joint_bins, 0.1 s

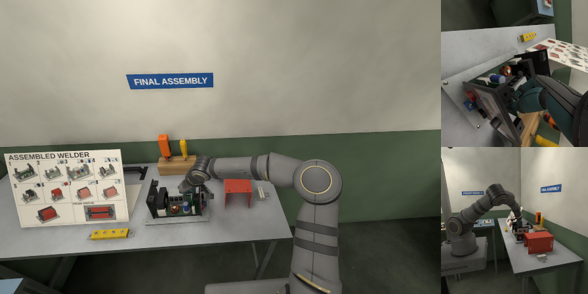R joints 28 52 73 105 -67 38 -32, 486 236 108, 44 -23 -87, -2 96 -27, 0, tips 13 35 105, 17 46 105, 3 44 105. Torso joints 582. Base. Camera 25 154 714, 77 -5 -64, -7 -100 0

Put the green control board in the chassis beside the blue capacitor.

122 125 124 127 125 130 134 0 128 128 128 128 128 128 128 128 128 128 128 128 128
